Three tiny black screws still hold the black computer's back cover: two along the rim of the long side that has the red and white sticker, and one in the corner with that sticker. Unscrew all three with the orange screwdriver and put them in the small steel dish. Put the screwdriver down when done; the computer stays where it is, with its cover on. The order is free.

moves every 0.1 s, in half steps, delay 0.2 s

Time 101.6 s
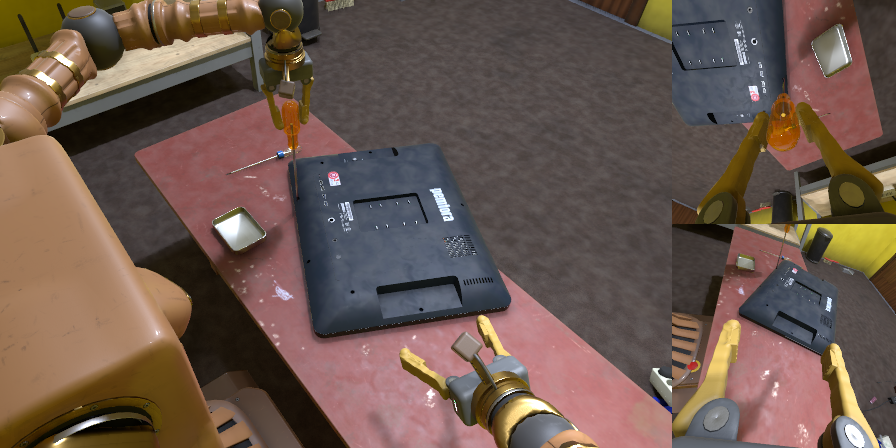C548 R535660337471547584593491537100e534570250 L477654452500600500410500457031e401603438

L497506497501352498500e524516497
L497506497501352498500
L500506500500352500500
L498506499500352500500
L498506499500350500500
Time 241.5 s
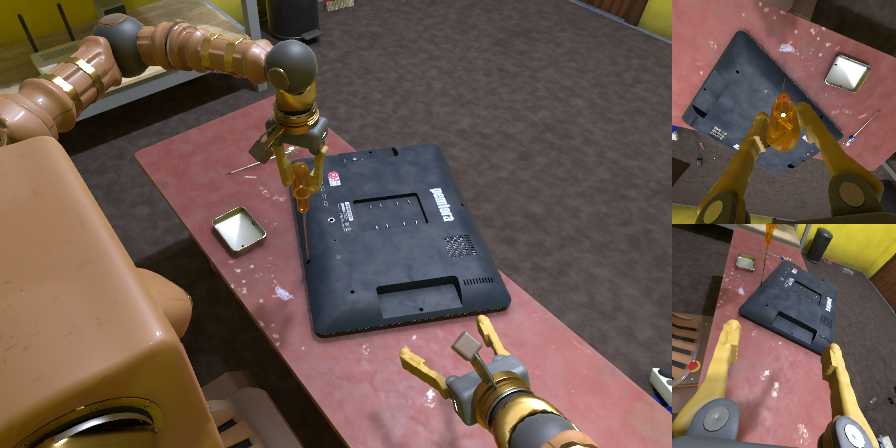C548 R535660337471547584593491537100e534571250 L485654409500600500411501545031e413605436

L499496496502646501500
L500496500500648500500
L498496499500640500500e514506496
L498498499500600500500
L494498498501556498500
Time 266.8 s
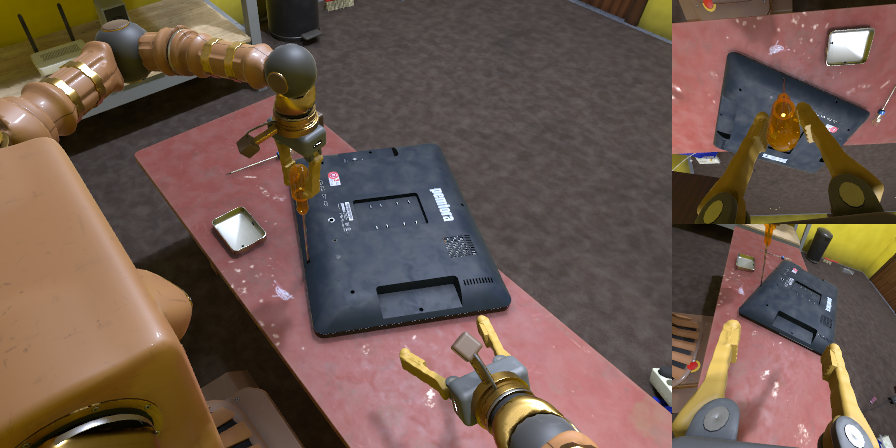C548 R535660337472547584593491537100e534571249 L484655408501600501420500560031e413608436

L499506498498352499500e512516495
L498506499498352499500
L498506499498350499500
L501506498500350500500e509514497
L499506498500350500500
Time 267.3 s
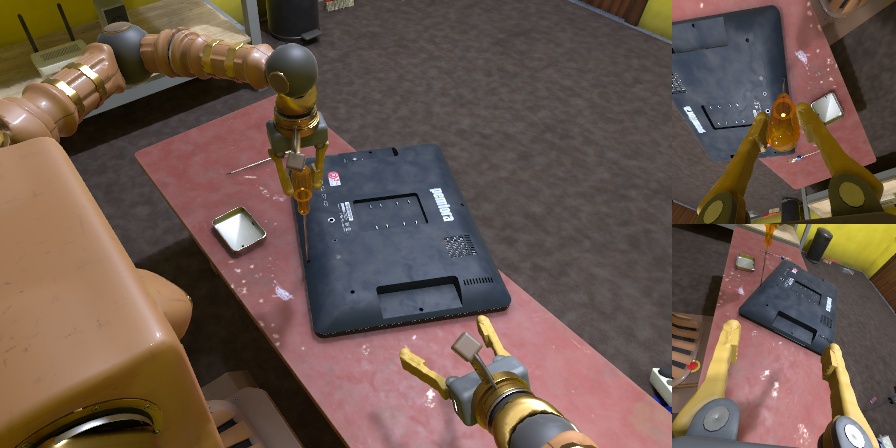C548 R535660337472547584593491537100e534571249 L485655408500600500408500461031e414609435

L499506498500352500500
L498506499500352500500e512514495
L498506499500352500500
L499506498500352500500
L496506499500352500500e514516494
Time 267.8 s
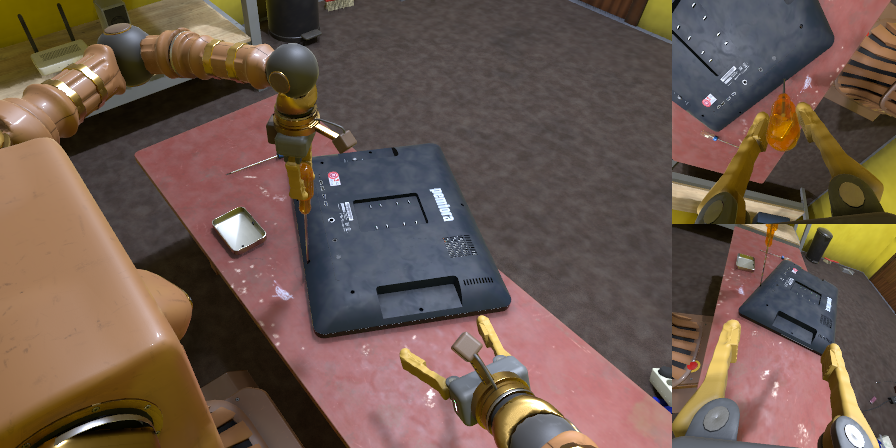C548 R535660337472547584593491537100e534571249 L485655408500600500488500401031e414609435

L497506497500352500500
L497506497500352500500
L497506497500352500500e514516494
L497506497500352500500
L499506498500350500500
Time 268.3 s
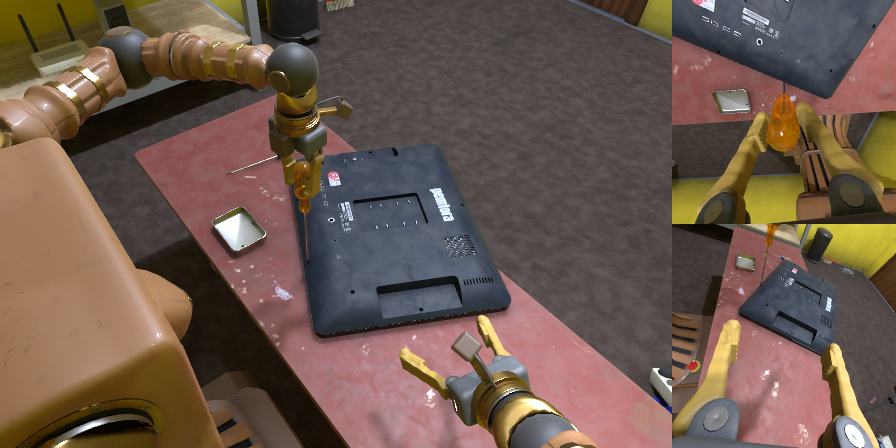C548 R535660337472547584593491537100e534571249 L485655408500600500580500439031e414610435

L499506496500350500500e512514495
L496506499498352499500
L498506499498360499500
L498506499498398499500
L499506496500442500500
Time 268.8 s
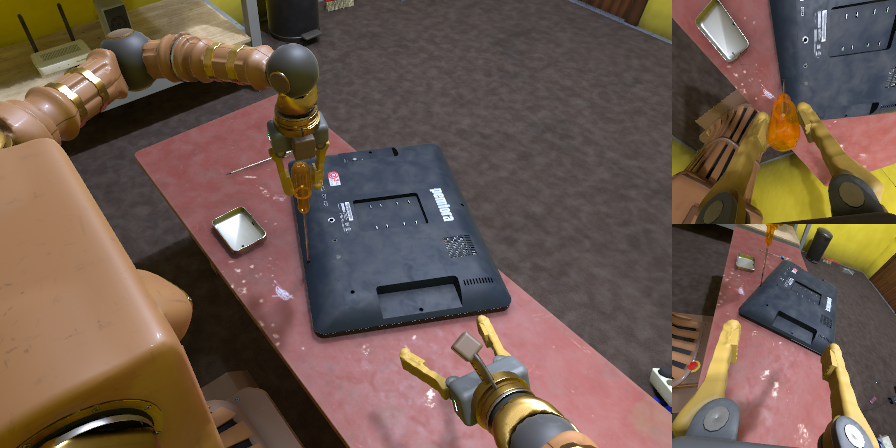C548 R535660337472547584593491537100e534571249 L485655408500600501592500539031e414611435

L497506495
hold
hold
hold
L498498499e514514494
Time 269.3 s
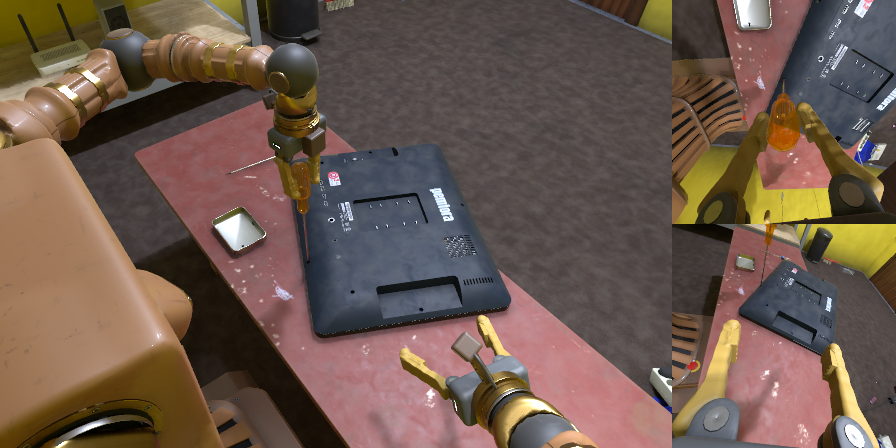C548 R535660337472547584593491537100e534571249 L485655408500600501566499575031e414611435

L498492499500508500500
L498490499500546500500
L499490498500592500500
L498494499500626500500
L498496499500640500500e509502497
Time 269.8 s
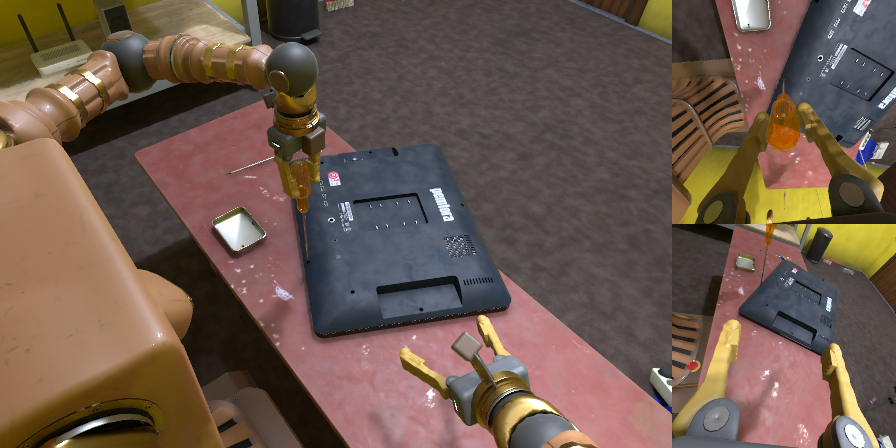C548 R535660337472547584593491537100e534571249 L485655408500600500571500571031e414611435

L498498499500644500500
L499498498500646500500
L499498498500648500500e514502496
L501498498500648500500
L499498498500646500500
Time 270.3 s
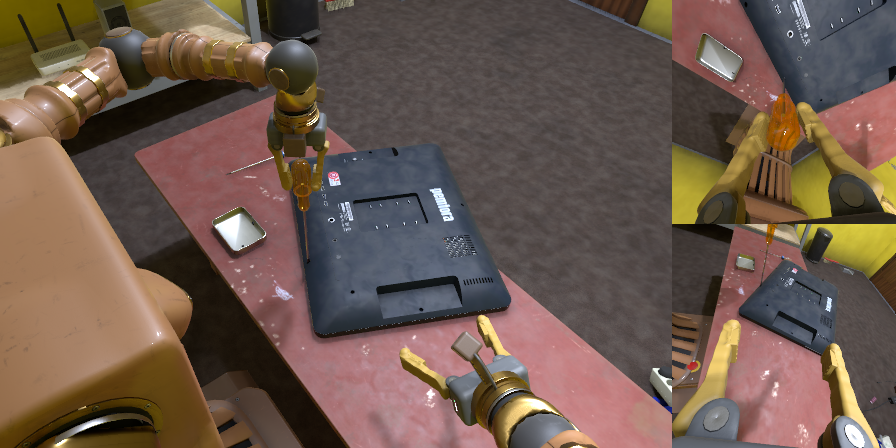C548 R535660337471547584593491537100e534571249 L485654408500600500599500484031e414610435

L501498498500646500500e509504497
L498498499500646500500
L498498499500648500500
L498498499500648500500e507506498
L499498498500646500500
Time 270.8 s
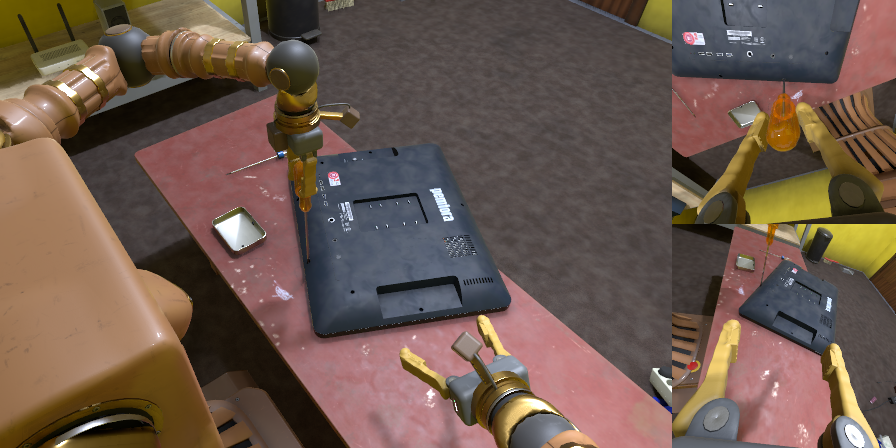C548 R535660337471547584593491537100e534571249 L485654408500600500535500407031e414609435

L498498499500646500500
L498496499500646500500e509506497
L498496499500648500500
L497498497500648500500
L498498499500648500500e514504496
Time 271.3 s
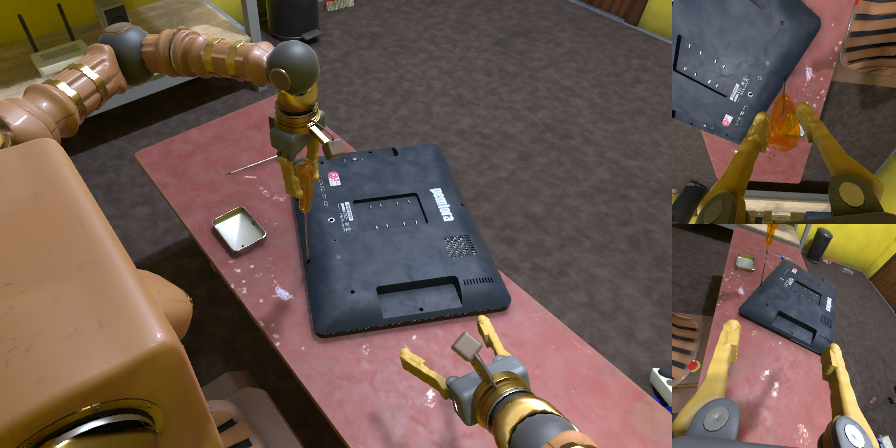C548 R535660337472547584593491537100e534571249 L485654408500600500437500422031e414608435

L499498498500646500500
L499498498500646500500
L499498498500646500500
L499498498500648500500e509506497
L498498499500648500500
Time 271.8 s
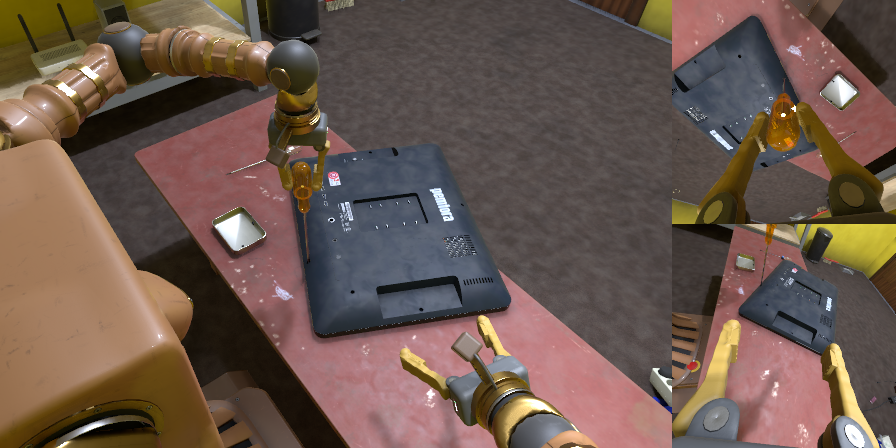C548 R535660337472547584593491537100e533571249 L485654408500600500401500515031e414608435

L498498499500648500500
L498498499500646500500e509508497
L498498499500646500500
L499498498500638500500
L499498498500600500500
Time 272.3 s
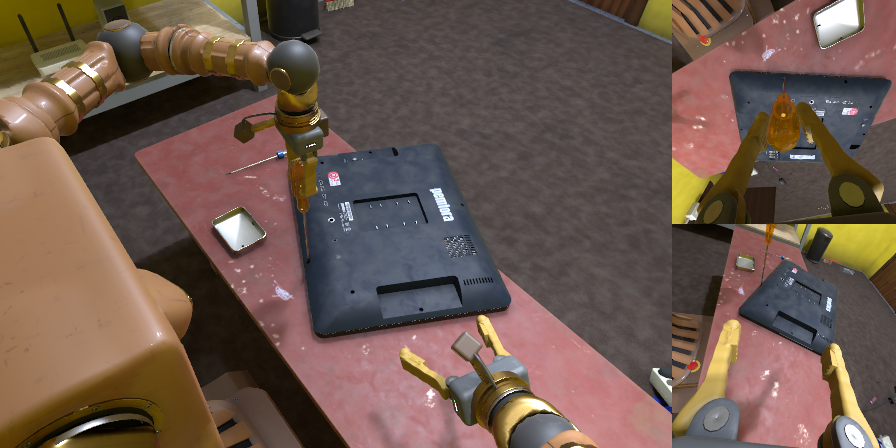C548 R535660337471547584593491537100e534571249 L485654408500600500464500593031e414607435

L495498496501556498500
hold
hold
L498496499500502500500
hold
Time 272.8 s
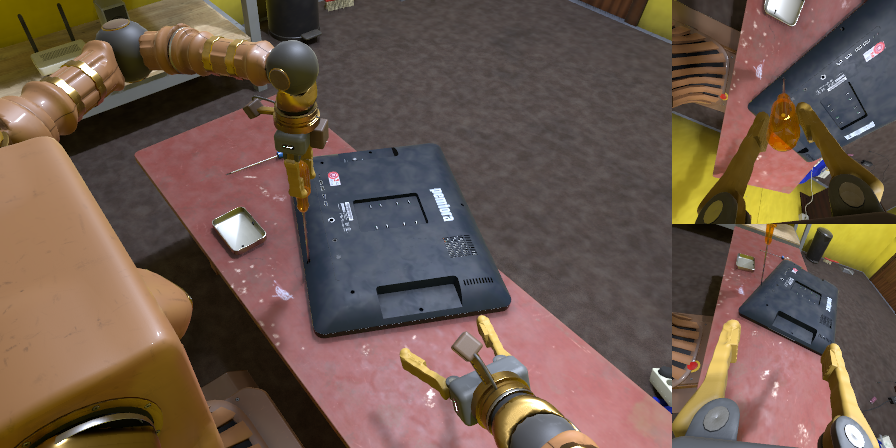C548 R535660337472547584593491537100e534571249 L485654408500600500528500596031e413607436

hold
hold
L498500499
hold
L496506499
L496510499
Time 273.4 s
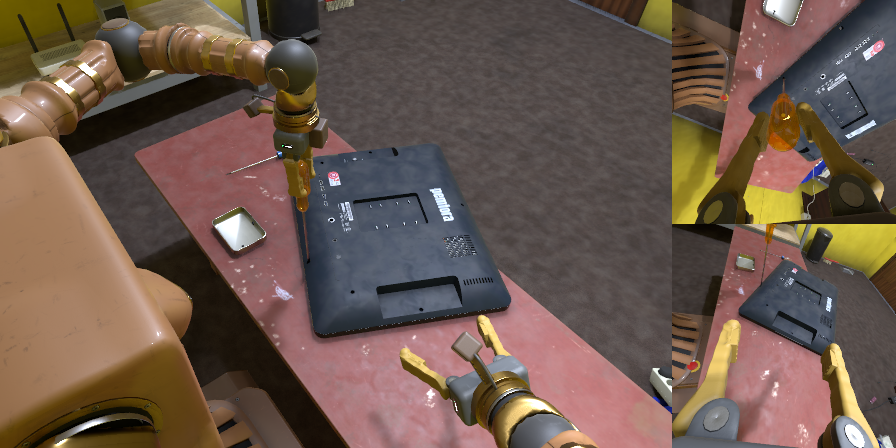C548 R535660337472547584593491537100e534571249 L485654409500600500528500596031e413607436

L497510497
L499506496500492500500
L499504496500454500500e516514494
L499504496500410500500
L499504496500374500500
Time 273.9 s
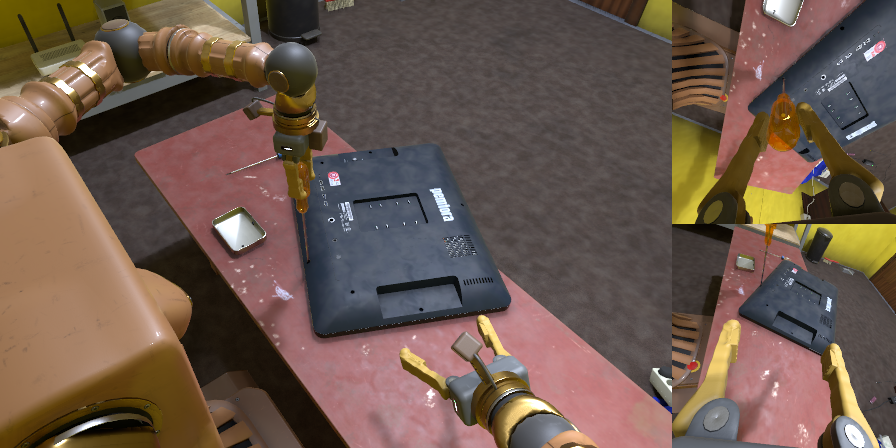C548 R535660337472547584593491537100e534571249 L485655408500600500528500596031e413607436

L499506496500358500500e509514497
L496504499498354499500
L498506499498352499500
L498504499498352499500e512516495
L499504496500352500500
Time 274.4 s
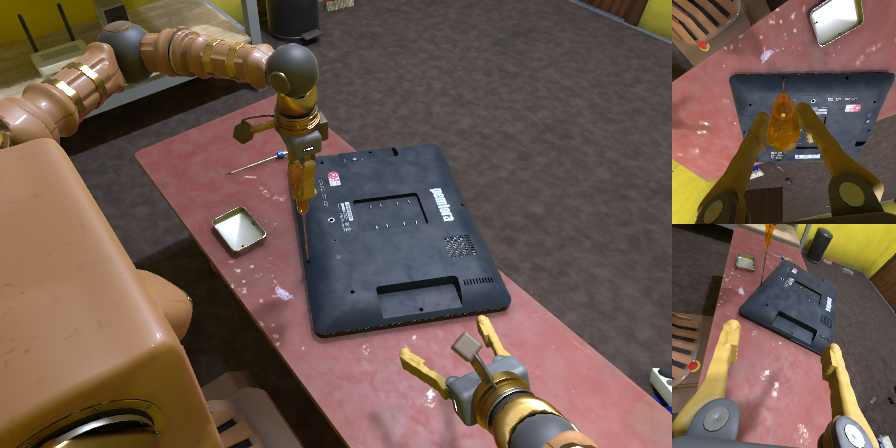C548 R535660337471547584593491537100e534571249 L485655408500600501451499587031e414608435

L499504496500352500500
L499504498500352500500e512516495
L494506498499352498500
L494506498499352498500
L497506495501350498500
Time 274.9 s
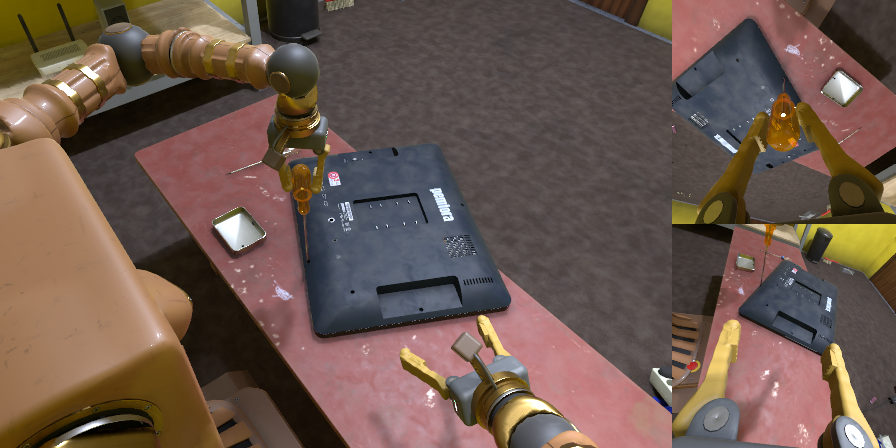C548 R535660337472547584593491537100e534571249 L485655408500600501400500502031e414609435

L501506496500350500500e512514495
L501506498500352500500
L498506501498352499500
L498506499500352500500e512514495
L498506499500352500500
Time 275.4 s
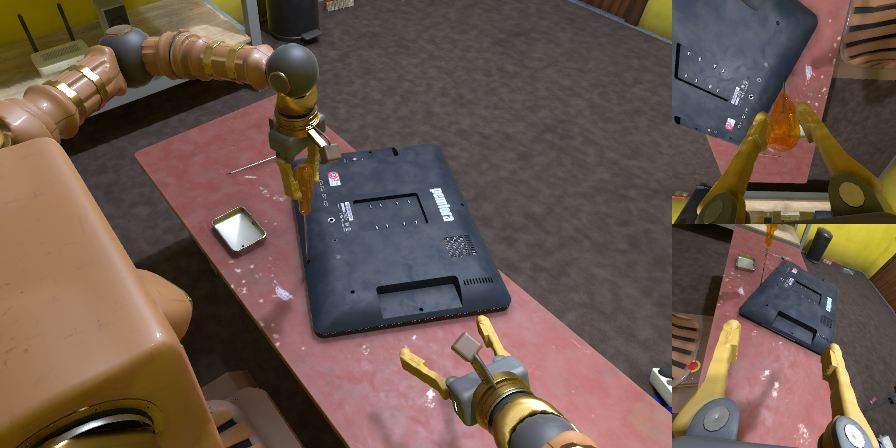C548 R535660337471547584593491537100e534571249 L485655408500600500449500414031e414610435

L496506499500352500500e514518494
L496506499500352500500
L496506499500352500500
L497506497500352500500e514516494
L497506497500352500500
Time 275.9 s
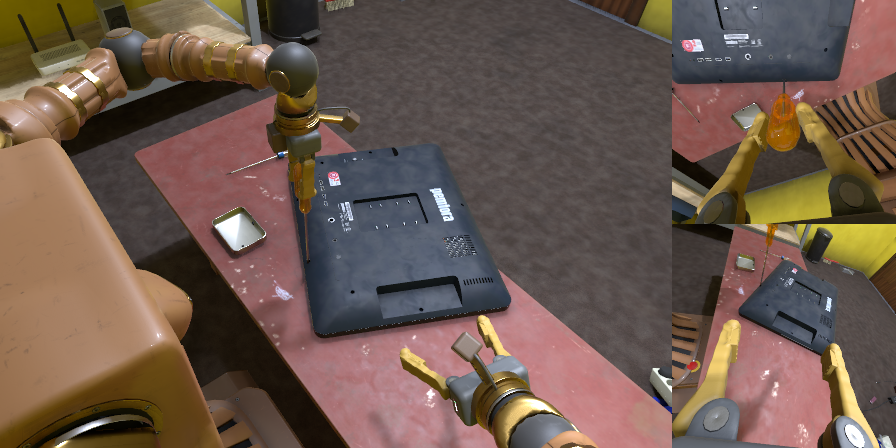C548 R535660337472547584593491537100e534571249 L485655408500600500548500412031e414611435

L497506497500352500500
L497506495500352500500e511494497
L497506495500352500500
L499506496500352500500
L498506499498358499500
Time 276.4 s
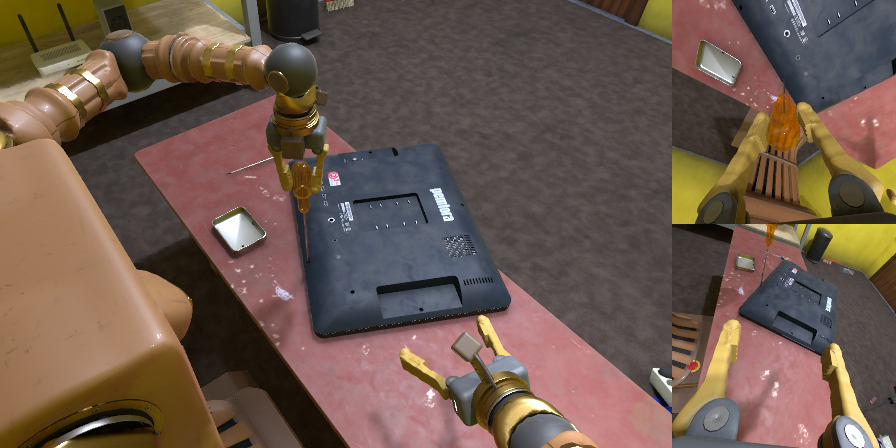C548 R535660337472547584593491537100e534571249 L485655408501600500600499498031e414611435

L498506499498398499500
L496506499498442499500
hold
hold
hold
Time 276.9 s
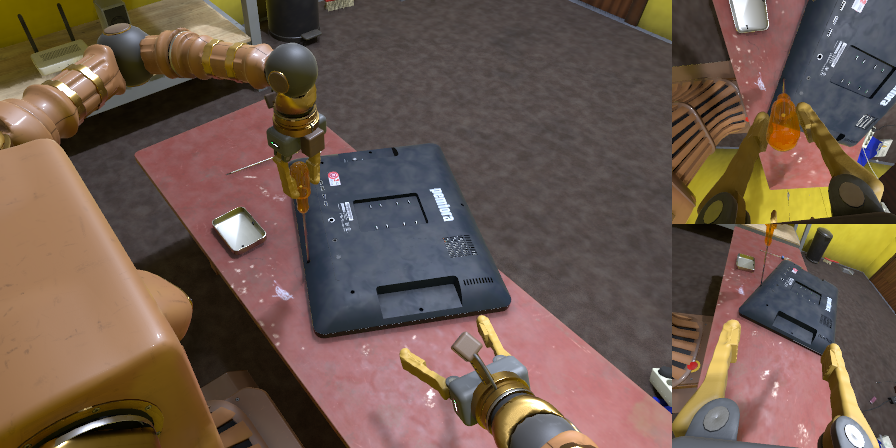C548 R535660337472547584593491537100e534571249 L485655408500600500568499573031e414609436

hold
L498498499
L502492499499508502500
L502490501499546502500e516508494
L501490498500592500500e516506494
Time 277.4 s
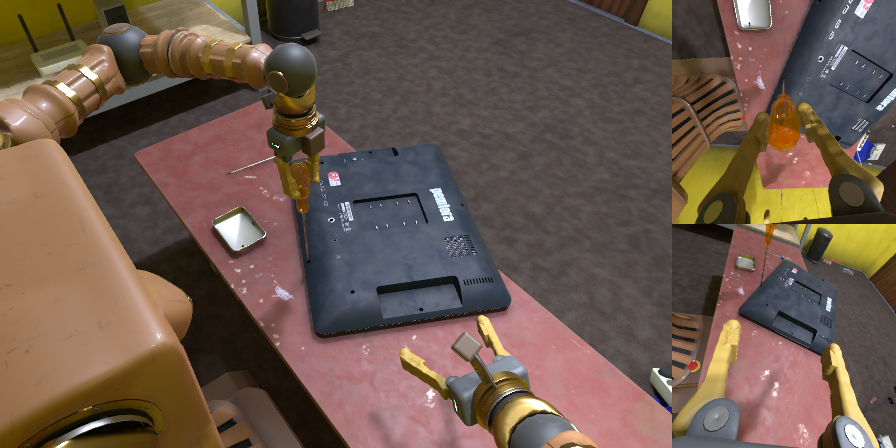C548 R535660337472547584593491537100e534571249 L484655408501600500566499575031e413609436

L499494498500626500500e509508497
L498498499500640500500
L498498499500644500500
L498498499500646500500e507504498
L495498496501646498500
